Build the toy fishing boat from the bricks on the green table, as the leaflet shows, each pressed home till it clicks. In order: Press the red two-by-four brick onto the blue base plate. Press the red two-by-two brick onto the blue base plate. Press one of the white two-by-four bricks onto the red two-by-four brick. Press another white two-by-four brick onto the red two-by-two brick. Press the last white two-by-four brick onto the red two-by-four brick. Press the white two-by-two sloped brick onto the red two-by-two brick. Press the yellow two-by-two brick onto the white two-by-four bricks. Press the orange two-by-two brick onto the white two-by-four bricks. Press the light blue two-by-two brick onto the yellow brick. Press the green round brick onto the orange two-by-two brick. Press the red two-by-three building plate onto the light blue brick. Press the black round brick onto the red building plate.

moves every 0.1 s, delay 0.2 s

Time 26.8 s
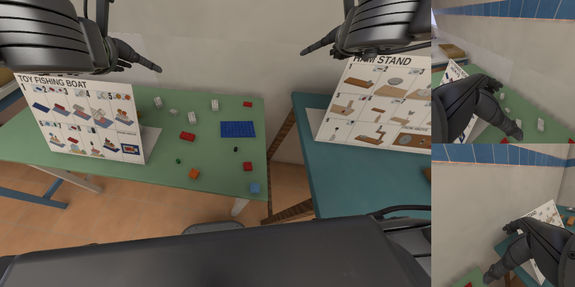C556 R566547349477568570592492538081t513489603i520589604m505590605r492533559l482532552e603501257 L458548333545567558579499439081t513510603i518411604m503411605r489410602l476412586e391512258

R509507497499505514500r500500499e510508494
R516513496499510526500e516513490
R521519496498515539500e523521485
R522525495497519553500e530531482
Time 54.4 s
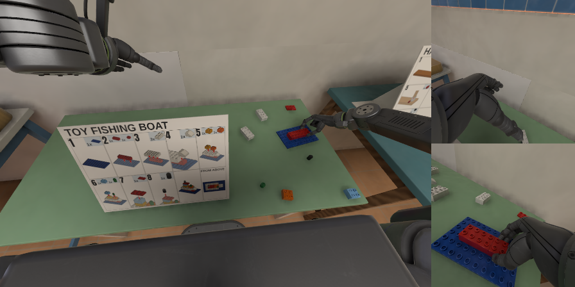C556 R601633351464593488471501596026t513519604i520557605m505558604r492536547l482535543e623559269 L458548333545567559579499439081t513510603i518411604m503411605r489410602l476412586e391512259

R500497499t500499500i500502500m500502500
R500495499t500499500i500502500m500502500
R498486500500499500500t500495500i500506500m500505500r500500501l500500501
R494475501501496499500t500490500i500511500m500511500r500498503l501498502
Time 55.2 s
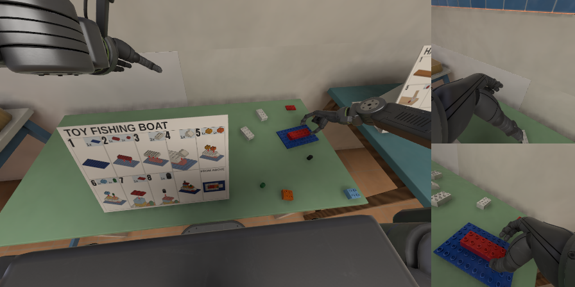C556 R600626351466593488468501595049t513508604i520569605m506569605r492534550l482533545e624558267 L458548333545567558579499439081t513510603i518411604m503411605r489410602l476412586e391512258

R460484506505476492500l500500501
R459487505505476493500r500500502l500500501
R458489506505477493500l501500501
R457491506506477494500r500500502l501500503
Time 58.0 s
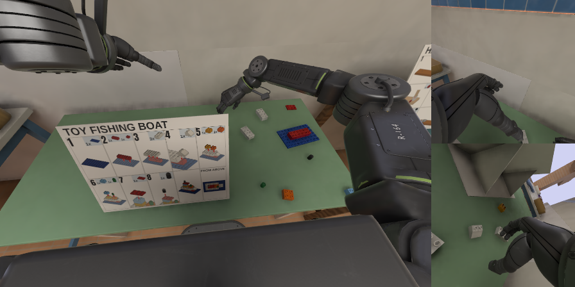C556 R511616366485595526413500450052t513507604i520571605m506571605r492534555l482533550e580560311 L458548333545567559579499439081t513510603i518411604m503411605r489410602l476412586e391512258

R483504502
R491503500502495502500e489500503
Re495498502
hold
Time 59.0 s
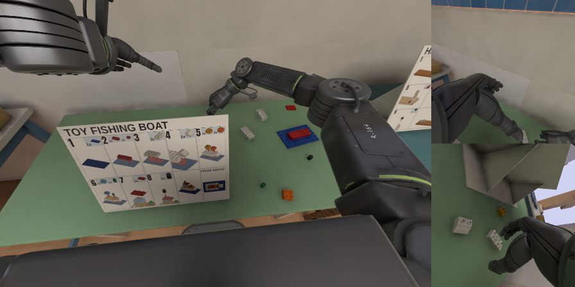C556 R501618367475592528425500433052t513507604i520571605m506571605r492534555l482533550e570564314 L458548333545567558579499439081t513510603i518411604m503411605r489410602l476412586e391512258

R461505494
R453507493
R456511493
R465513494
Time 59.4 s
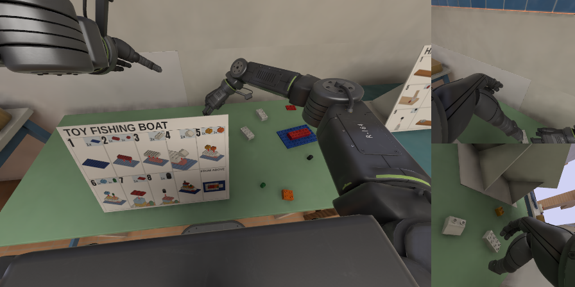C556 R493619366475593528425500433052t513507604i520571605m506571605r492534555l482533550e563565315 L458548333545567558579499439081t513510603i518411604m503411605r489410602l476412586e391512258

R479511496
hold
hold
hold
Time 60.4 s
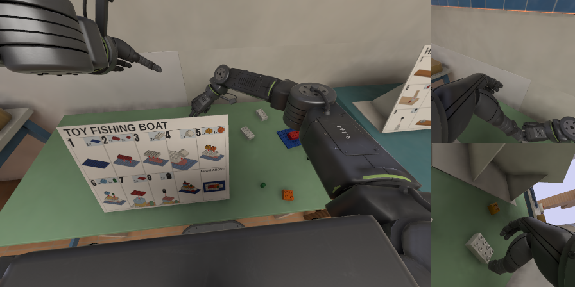C556 R482623365475592528425500433051t513507604i520570605m506571605r492534555l482533550e556568316 L458548333545567558579499439081t513510603i518411604m503411605r489410602l476412586e391512258

R501529499t500510499i500494500m500494500r500500499l500500499
R500527498t499496501i500501501m500500501r500500501l500500501
R500519499i500502500
R501511499
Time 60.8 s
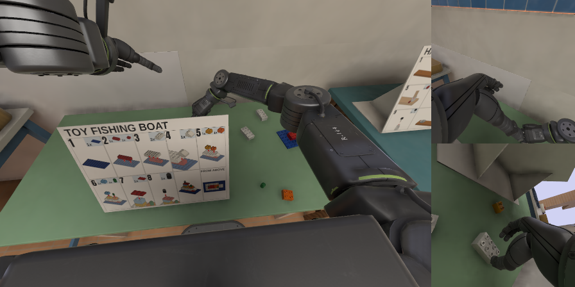C556 R482629365475593528426500433038t513515604i520566605m506566605r492534555l482533550e554570315 L458549333545567558579499439081t513510603i518411604m503411605r489410602l476412586e391512258

Rt500498500i500501500
hold
hold
hold
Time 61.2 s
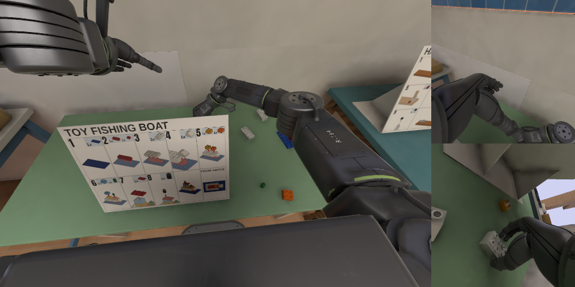C556 R482634365475593528426500433043t512512605i520567605m506567605r492534556l482533550e552573315 L458549333545567558579499439081t513510603i518411604m503411605r489410602l476412586e391512258

R500501499500501501500t500505500i500495500m500495500
R500502499
Rt500505500i500495500m500495500
R500502499t500505500i500494500m500495500
Rt500505500i500494500m500495500
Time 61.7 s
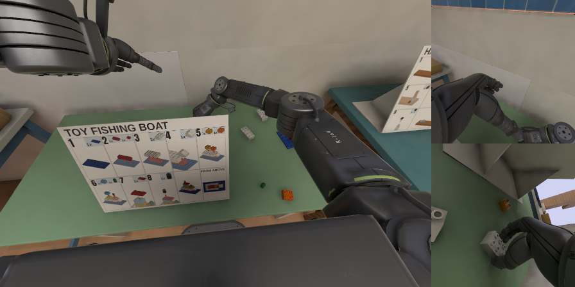C556 R482634365475593528425500433034t512516605i520563606m506562605r492534556l482533550e553573315 L458549333545567558579499439081t513510603i518411604m503411605r489410602l476412586e391512258

Rt500505500i500494500m500494500
Rt501507498i500497499m500497499r500500499
Rt502519494i499492497m499492496r500500498l500500498
Rt503530489i498487496m499487494r500500497
R502499499t503531488i498485495m499486494l501500498
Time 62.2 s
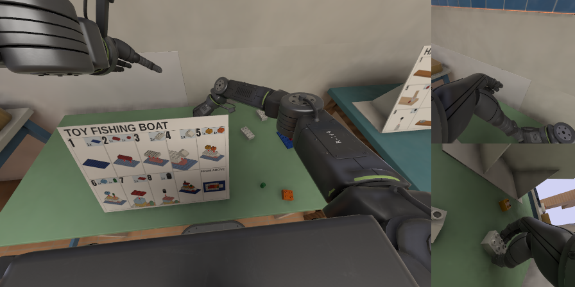C556 R482634365475593528425500433028t512518605i520558606m506558606r492534556l482533550e553573315 L458549333545567558579499439081t513510603i518411604m503411605r489410602l476412586e391512258

R510492497i498484495m499485494r500500498l501501498
R521486496r500500498
R538483493r500500498l500500498
R552483491r500500498l500500498e556484494
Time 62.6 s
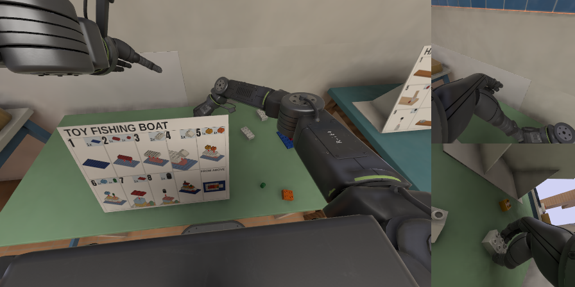C556 R483633364475592528425500433026t512520604i519559605m505558605r492534552l483534547e556572315 L458549333545567558579499439081t513510603i518411604m503411605r489410602l476412586e391512258

R563484489e562486489
R568486487r500500498l500500498e563487484
R569486487e560488480
R569486487500501500500e557487478
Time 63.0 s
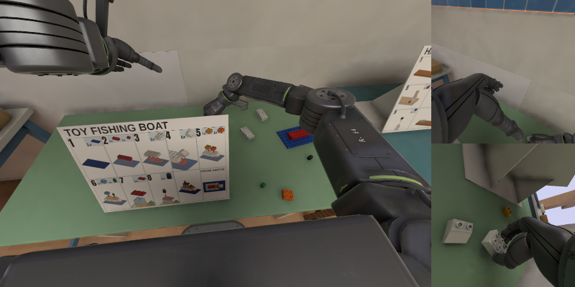C556 R499628362475592529425500434026t512520604i519559605m504558605r492534550l482534545e574568312 L458549333545567558579499439081t513510603i518411604m503411605r489410602l476412586e391512258

R569484487500504500500r500501498l500501499e555487475
R568483486500507500500e556487468
R569483486499510500500e553488465
R569485486499511500500e549489463
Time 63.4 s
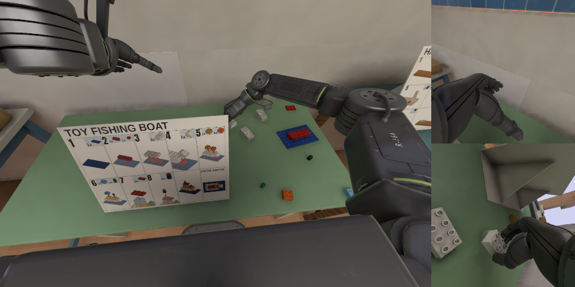C556 R520623358475592530424500435026t512520604i519559605m504558605r492534548l482534544e593564305 L458549333545567558579499439081t513510603i518411604m503411605r489410602l476412586e391512258

R569488486499512500500t502530489r499501499e545491461
R569491486499512500500e541492460
R569494486500512500500e537494459
R570497486500512500500e533495459
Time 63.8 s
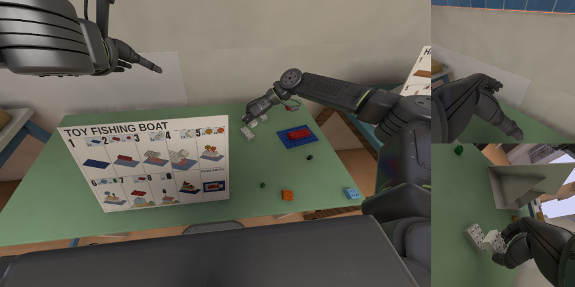C556 R539619355478592532417500444026t512520604i519559605m504558605r492535547l482535543e604562296 L458549333545567558579499439081t513510603i518411604m503411605r489410602l476412586e391512258

R570499486500512500500
R570503486499512500500
R569508486499512500500
R566512486500511499500
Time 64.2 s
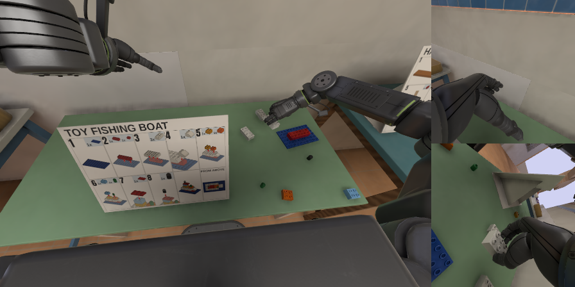C556 R561617351482592535411500455026t511520604i519558605m504558605r491536547l482535543e616560283 L458549333545567558579499439081t513510603i518411604m503411605r489410602l476412586e391512258

R556515488500510499500
R543516490500508499500
R527512494
R514507497
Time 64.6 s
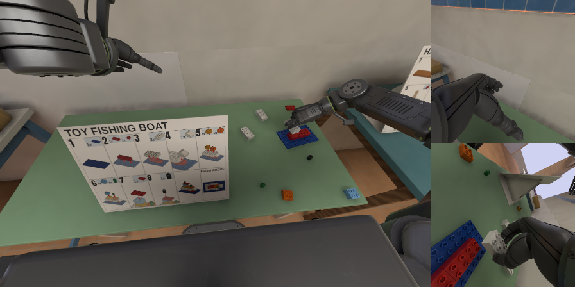C556 R582620348487592536406500466026t511520604i519558605m504558605r491536547l482535543e621560272 L458549333545567558579499439081t513510603i518411604m503411605r489410602l476412586e391512258

hold
hold
hold
hold
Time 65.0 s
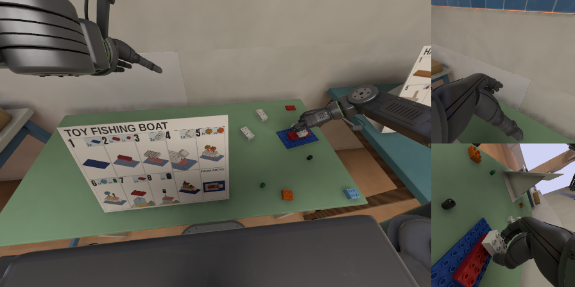C556 R589623346488592537404500470026t511520604i519558605m504558605r491536547l482535543e623561270 L458549333545567558579499439081t513510603i518411604m503411605r489410602l476412586e391512258

R501506499499501500500
R501511500
R501514500
R501512500
R501508500
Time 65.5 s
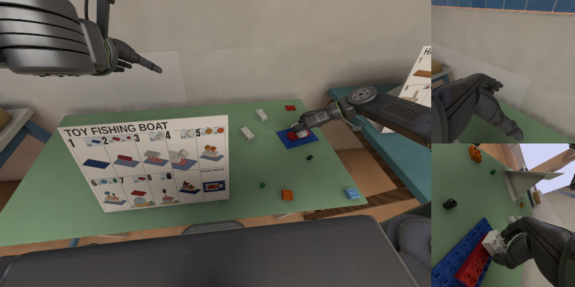C556 R589625346489593536404500471026t511520604i519558605m504558605r491536547l482535543e622562271 L458549333545567558579499439081t513510603i518411604m503411605r489410602l476412586e391512258

R502505500
R500502501
R498501501
R497501499
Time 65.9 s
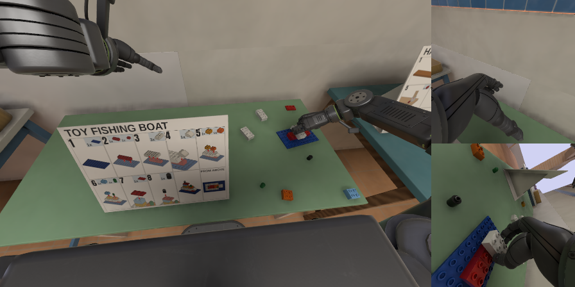C556 R589627347489593536404499471026t511520604i519558605m504558605r491536547l482535543e622562271 L458549333545567558579499439081t513510603i518411604m503411605r489410602l476412586e391512258

R497501497
R499501496
R502501496
R503501498
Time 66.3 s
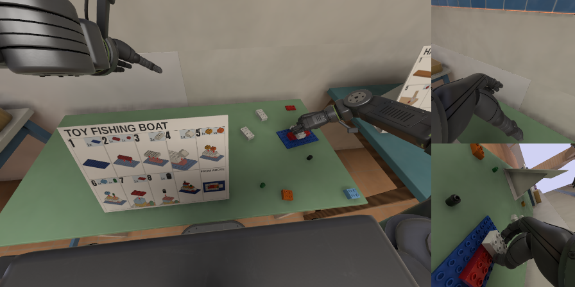C556 R589627347489593536404500471026t511520604i519558605m504558605r491536547l482535543e622562271 L458549333545567558579499439081t513510603i518411604m503411605r489410602l476412586e391512258

R502501500
R500502501
R499504501
R499507500
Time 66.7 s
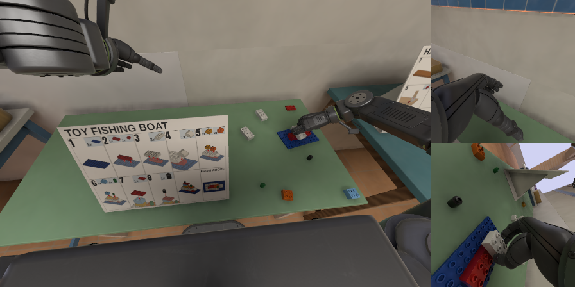C556 R590627346489593536404500471026t511520604i519558605m504558605r491536547l482535543e622562271 L458549333545567558579499439081t513510603i518411604m503411605r489410602l476412586e391512259

R499509500
R499511500
R499511500
R499509501
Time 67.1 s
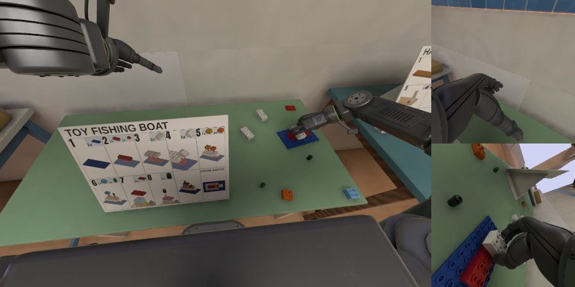C556 R589628347489593536404500471026t510520604i519558605m504558605r491536547l482535543e622563271 L458549333545567559579499439081t513510603i518411604m503411605r489410602l476412586e391512259

R499509502
Rt505531488r500501500
R499508503
R499506502
R500503501
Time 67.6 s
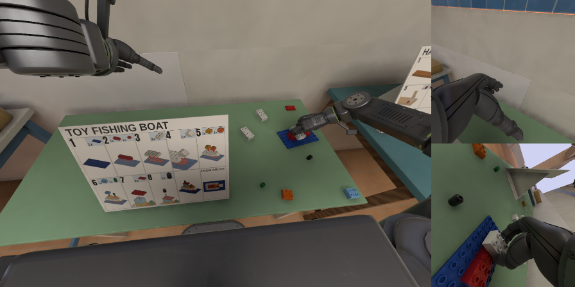C556 R589629347489593536404499472026t510519604i519557605m504558604r491536547l482535543e622563272 L458549333545567559579499439081t513510603i518411604m503411605r489410602l476412586e391512259

R500503500
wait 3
R500501500t504524492i499489497m500489496
R500499499t501508498i500496499m500496499
R500498499t500499500i500501500m500501500
Rt500499500i500501500m500501500
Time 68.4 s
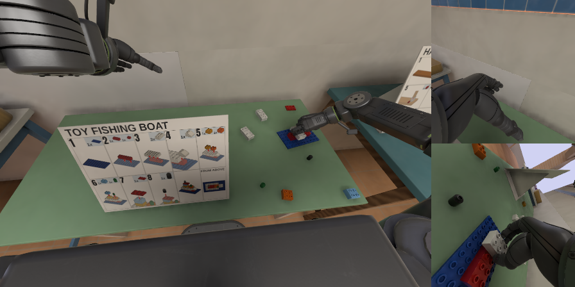C556 R589628346489593536404500471026t511519604i519558605m504558605r491536547l482535543e622563271 L458549333545567559579499439081t513510603i518411604m503411605r489410602l476412586e391512259

R500498499t500499500i500502500m500501500
R499496499t500499500i500502500m500502500
R497486500500502500500t500494500i500505500m500506500r500499501l500500501
R494477500500504500500t501489500i500511500m500511500r500500503l500499503
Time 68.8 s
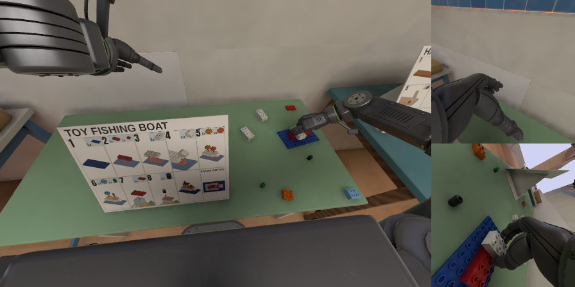C556 R589628346489593536404500471031t511517604i519560605m504560605r491536547l482535543e622562271 L458549333545567558579499439081t513510603i518411604m503411605r489410602l476412586e391512258

R485475500500511500500t501486500i501516500m500515500r500499505l500499502
R476480501500517500500t501485500i501518500m501517500r500499503l501498503
R469486501500522500500t501485499i500515500m501518500r500498503l501499503
R465490502500524500500t501489499i500508500m501511500r500498503
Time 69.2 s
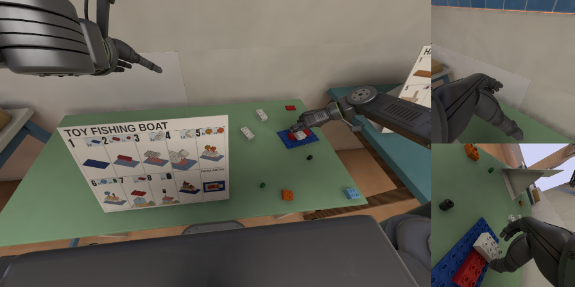C556 R588622346491593536403500475052t511507605i519571605m505571605r491535550l482534545e623561269 L458549333545567558579499439081t513510603i518411604m503411605r489410602l476412586e391512258

R463492502501525500500i500503500m500505500e503494496
R462494502501525500500i500502500r500500502l500500502e501494499
R461496502501525500500
R461497502501525501500
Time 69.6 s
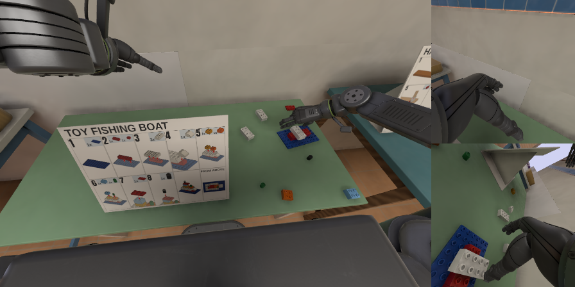C556 R577618347502593537400501504081t513491604i520587605m505588605r492533554l482533548e624559266 L458549333545567558579499439081t513510603i518411604m503411605r489410602l476412586e391512258

R461498502501525501500
R461499502501525501500
R461500502501525501500
R461501502501525501500
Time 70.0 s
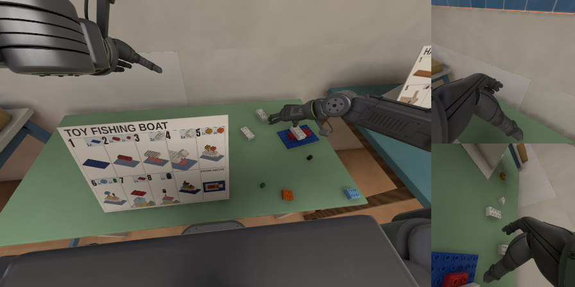C556 R567618348511593536404501527081t513491604i520586605m505588605r492533555l482533550e623558268 L458549333545567558579499439081t513510603i518411604m503411605r489410602l476412586e391512258

R461502503501525500500
R462503504502525500500e480504535
R462504504502526500500
R463506504502526500500
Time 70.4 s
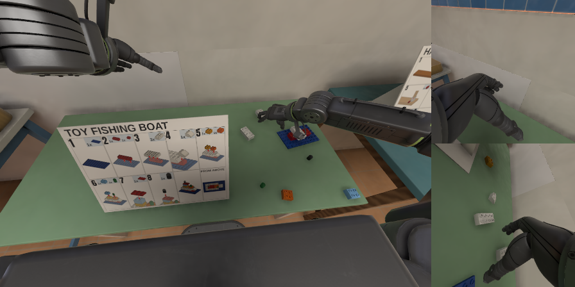C556 R555618349520593532414501551081t513491604i520586605m505588605r492533555l482533550e620559276 L458549333545567558579499439081t513510603i518411604m503411605r489410602l476412586e391512258

R463508503502526500500
R465511503501525500500
R470511503501521500500
R477511502501517500500
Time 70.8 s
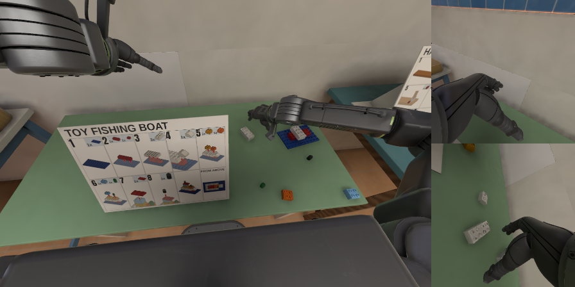C556 R544620350529592526431501573081t513491604i520586605m505588605r492533555l482533550e612562288 L458549333545567558579499439081t513510603i518411604m503411605r489410602l476412586e391512258

R486508500501511500500
hold
hold
hold
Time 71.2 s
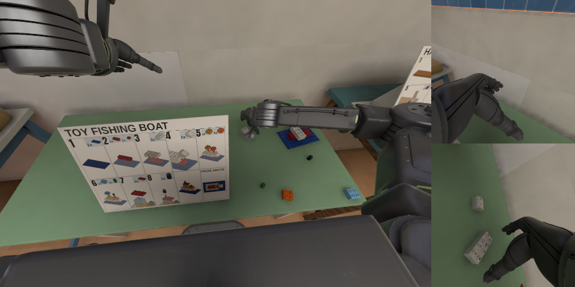C556 R536623350534592520448501585081t513491604i520586605m505588605r492533555l482533550e603566297 L458549333545567558579499439081t513510603i518411604m503411605r489410602l476412586e391512258

hold
hold
R500507499t500505501i500497500m500495500
R500514499t500510502m500497500
R500524499500499501500t500503501i500501500m500499500
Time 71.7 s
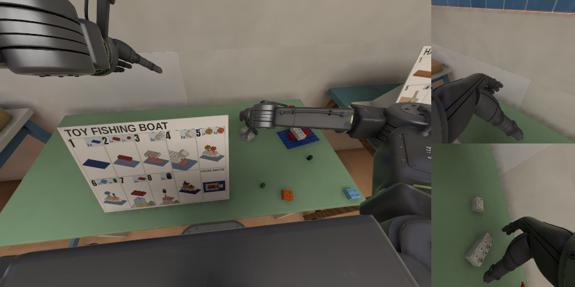C556 R535623350534592520450500586081t513491604i520586605m505588605r492533555l482533550e602566297 L458549333545567558579499439081t513510603i518411604m503411605r489410602l476412586e391512258

R500529499t500504501i500503499m500498500e496510501
R500527500t500513501i500499500m500493500r500501498l500500498
R500520499500500500500t500499499i501500499m500499500r500500501l501500500
Rt500504500i500501500m500497500r500501500
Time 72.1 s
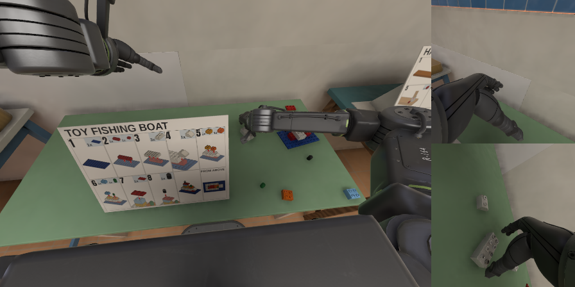C556 R535629350533592520449500586074t513497605i519583606m505585605r492533555l482533550e602569297 L458549333545567558579499439081t513510603i518411604m503411605r489410602l476412586e391512258

R500506499t501492499i501507498m500502500r500500501l500500501
Rm500502500
Rt500495499
hold
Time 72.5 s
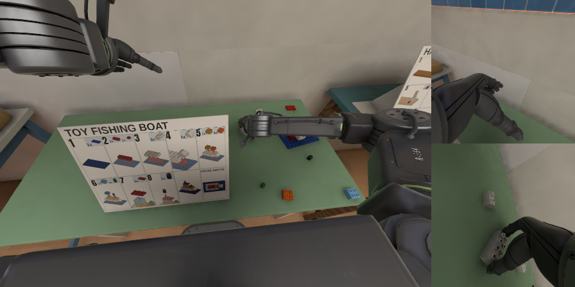C556 R535634350533592520449500586068t512501605i520581607m505581605r492534555l482533550e601570298 L458549333545567558579499439081t513510603i518411604m503411605r489410602l476412586e391512258

hold
R500502500500499500500t500504500i500501499m500495500
R500503501500498500500t500505500i500501499
Rt500505500i500501499m500495500
Rt500504500i500503499m500495500
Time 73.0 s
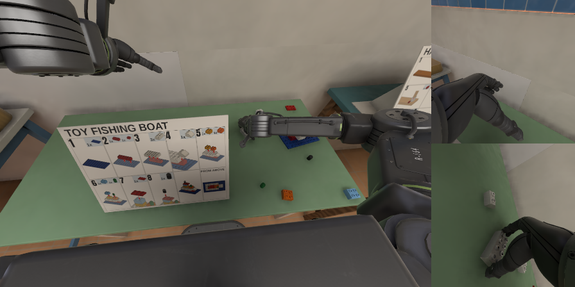C556 R535634351533592520449500586070t513498605i520580607m505580605r492534555l482533550e601570298 L458549333545567558579499439081t513510603i518411604m503411605r489410602l476412586e391512258

R500501500501499500500t500504500i500504498m500495500
Rt500499500i500508498m500495500
Rt500501500i500507498m500499500
Rt500514500i500499500m500495499r500500499l500500499
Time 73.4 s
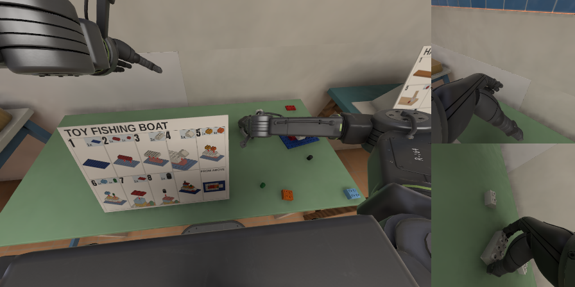C556 R535634351533592521447500585065t513501604i519581607m505575606r492534555l482533550e601571297 L458549333545567558579499439081t513510603i518411604m503411605r489410602l476412586e391512258

Rt501527498i500489502m500489498r500500497l501500498
Rt502533495i499485502m500484497
Rt501529496m500480497r500500498l501501498
R500499499t501531495i500489501m500477496r500500498l501500498
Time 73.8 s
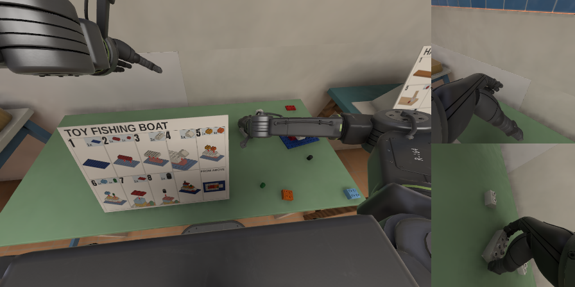C556 R535634351533592521447500585059t513506605i519579607m505577605r492534553l482533549e601571297 L458549333545567558579499439081t513510603i518411604m503411605r489410602l476412586e391512258

R506488499500501500500t501531494r500500498l500500498
R514477499500502500500m500478496r500500498l500500498
R530470498500504500500r500500498l500500498
R545469498500506500500
R558475497500507500500r500501498l500501498
